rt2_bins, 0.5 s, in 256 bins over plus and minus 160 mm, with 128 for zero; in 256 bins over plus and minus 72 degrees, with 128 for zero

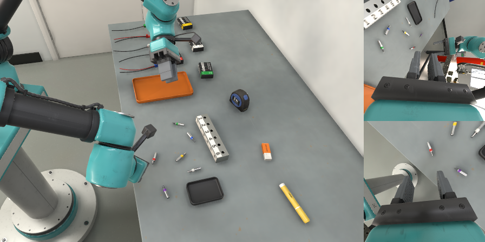R 628 -147 108, 5 55 -84, 94 -31 -15, 52. L 688 102 205, 27 -83 -49, -38 -56 74, 20. Camera 779 -514 759, -5 63 -77, 99 12 4

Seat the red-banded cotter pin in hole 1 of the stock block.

0 164 204 110 105 120 150 114 162 108 132 163 68 67 201
